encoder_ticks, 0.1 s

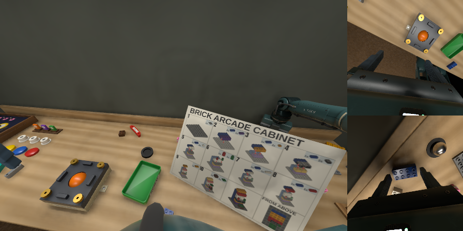R joints 90 63 -113 55 -76 72 -143, 485 -566 882, 0 1 -100, -73 -68 0, 76. L joints 144 88 -120 119 104 -109 33, 321 399 1102, 1 -1 -100, 0 -100 1, 110. Torso joints 411. Base. Camera 116 -12 1354, 80 -11 -59, -14 -99 0
3075,2766,765,2673,1182,2865,415,76,3690,3051,682,3407,3232,804,2428,110,411,0,0,2048

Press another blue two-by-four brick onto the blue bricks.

3055,2760,768,2662,1188,2850,409,76,3690,3052,682,3407,3232,803,2428,110,411,0,0,2048
